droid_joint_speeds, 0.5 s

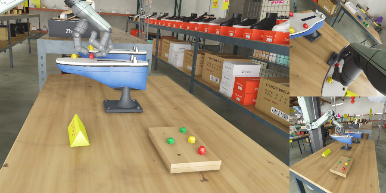R joints -81 -3 123 -5 -93 9, 146 416 164, -5 -14 -99, 34 93 -15, 9, tips 24 37 128, 23 76 131, 8 54 77, -13 52 68. Torso joints 721. Base. Camera 932 64 297, -77 56 -29, 57 82 6

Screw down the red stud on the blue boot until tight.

[0.31, 0.15, -0.17, 0.79, -0.18, -1.47, 0.93, -0.002, 0.000, 0.000, 0.000, 0.000, 0.000, 0.000, -0.003, 0.022, 0.000, -0.007, 0.021, 0.000, 0.000, 0.000, 0.000]
